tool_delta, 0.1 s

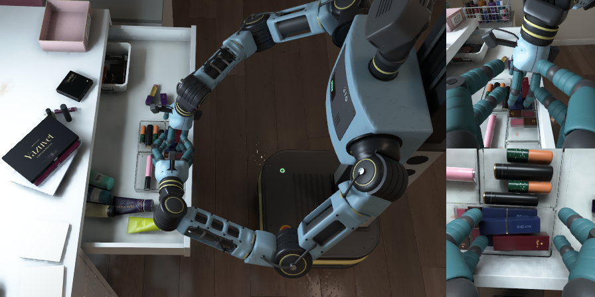R -80 1279 693, -28 96 -2, -6 0 100, 83, tips 19 -50 131, 19 49 131, -19 49 131, -19 -49 131. L -69 1154 592, -2 26 97, 100 5 1, 34, tips 19 25 131, 19 -25 131, -19 -25 131, -19 25 131. Camera 1978, 5 89 45, 100 -5 0

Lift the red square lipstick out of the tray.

R500500500500500500493t500505500i500495500m500495500r500505500 L500500500500500500501t500500500i500500501m500500501r500500501
